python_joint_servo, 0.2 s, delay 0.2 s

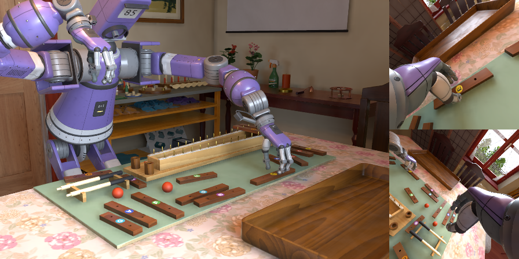R joints 137 68 -66 122 -92 92 -135, 460 -229 337, 0 0 -100, 98 17 0, 36, tips 15 21 124, 24 72 125, 6 72 125, -10 40 67. L joints 121 30 -110 55 80 -39 35, 732 219 43, 0 0 -100, -100 4 0, 36, tips 15 -21 124, 24 -72 125, 6 -72 125, -10 -40 66. Torso joints 333. Base. Camera 1434 -779 448, -71 66 -23, 68 73 0
right.servo_j([2.384, 1.182, -1.158, 2.133, -1.609, 1.602, -2.363])
right.gripper.move(0.036)
right.move_thumb(0.015, 0.021, 0.124)
right.move_index(0.024, 0.072, 0.125)
right.move_middle(0.006, 0.072, 0.125)
right.move_ring(-0.010, 0.040, 0.067)
left.servo_j([2.107, 0.521, -1.923, 0.967, 1.391, -0.673, 0.607])
left.gripper.move(0.036)
left.move_thumb(0.015, -0.021, 0.124)
left.move_index(0.024, -0.072, 0.125)
left.move_middle(0.006, -0.072, 0.125)
left.move_ring(-0.010, -0.040, 0.066)
torso.move(0.333)
base.move(0.000, 0.000, 0.000)

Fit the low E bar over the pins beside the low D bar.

right.move_index(0.024, 0.073, 0.125)
left.servo_j([2.097, 0.522, -1.914, 0.955, 1.406, -0.668, 0.584])
left.move_thumb(0.015, -0.022, 0.124)
left.move_ring(-0.010, -0.041, 0.065)
